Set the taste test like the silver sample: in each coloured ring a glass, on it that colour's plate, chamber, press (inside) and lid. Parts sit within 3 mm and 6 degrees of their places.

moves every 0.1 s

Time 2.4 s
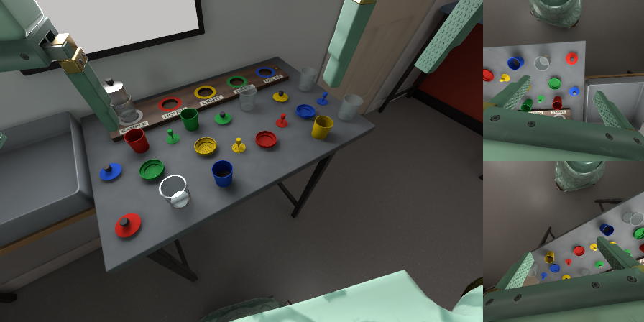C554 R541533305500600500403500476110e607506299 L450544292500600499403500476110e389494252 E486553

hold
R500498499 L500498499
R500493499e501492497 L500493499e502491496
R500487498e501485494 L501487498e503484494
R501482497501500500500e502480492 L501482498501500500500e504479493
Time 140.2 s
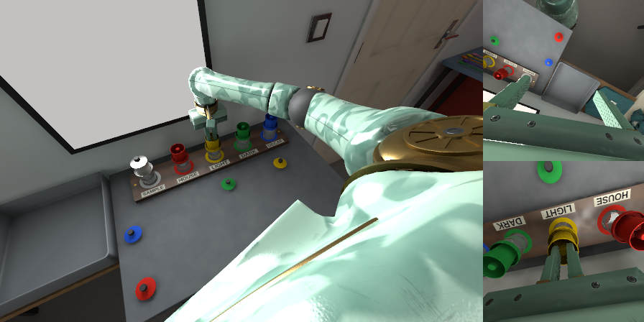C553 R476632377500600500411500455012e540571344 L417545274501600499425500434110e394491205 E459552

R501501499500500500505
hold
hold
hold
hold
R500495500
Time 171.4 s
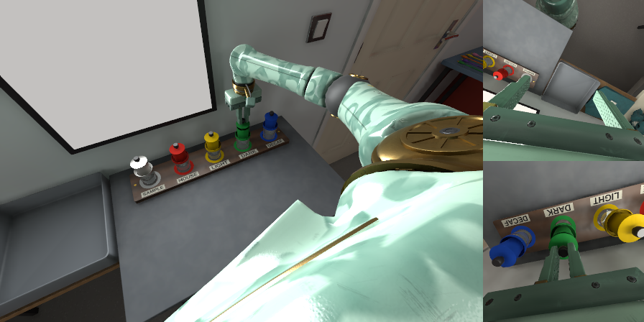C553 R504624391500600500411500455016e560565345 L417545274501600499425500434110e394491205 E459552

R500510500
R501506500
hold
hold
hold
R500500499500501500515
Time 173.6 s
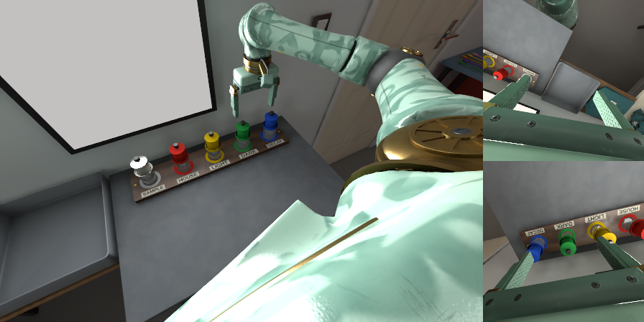C553 R512598375500600500411500455110e576552344 L417545274501600499425500434110e394491205 E459552

hold
hold
hold
hold
hold
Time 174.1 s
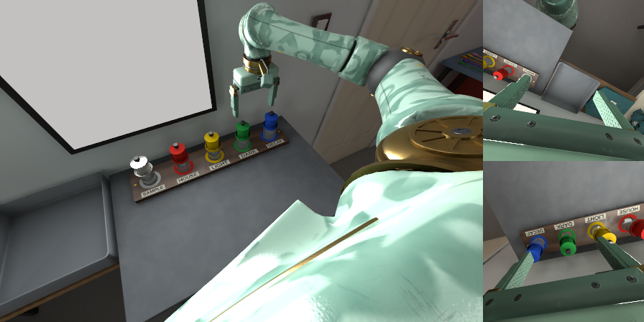C553 R511598375500600500411500455110e576552344 L417545274501600499425500434110e394491205 E459552

hold
hold
hold
hold
hold
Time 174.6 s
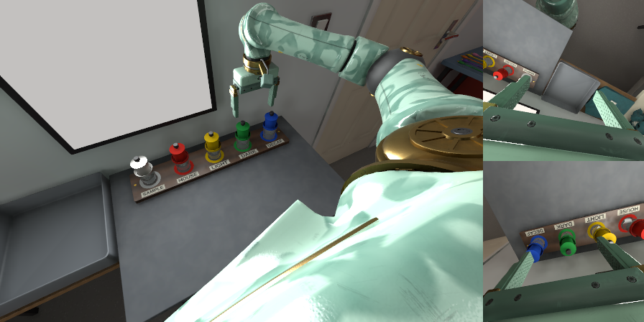C553 R511598375500600500411500455110e576552344 L417545274501600499425500434110e394491205 E459552

done
